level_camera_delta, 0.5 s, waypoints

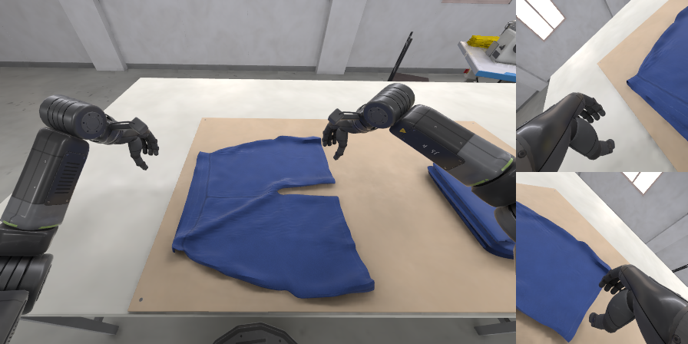R 239 387 478, -1 100 -1, -19 0 98, 51, tips 15 14 124, 21 80 125, 4 80 126, -13 80 122, -27 83 109. L -318 390 428, 0 100 0, -5 0 -100, 47, tips 15 -16 125, 21 -78 126, 4 -78 125, -12 -78 122, -28 -80 109. Base. Head -6 38. Camera 481, 1 72 69, 100 -1 0

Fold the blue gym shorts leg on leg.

R479522663500522499501t500500500i500500500m500500500r500500500l500500500 L633528612500495500501t500501500i500500500m500500500r500500500l500500500 B500500500
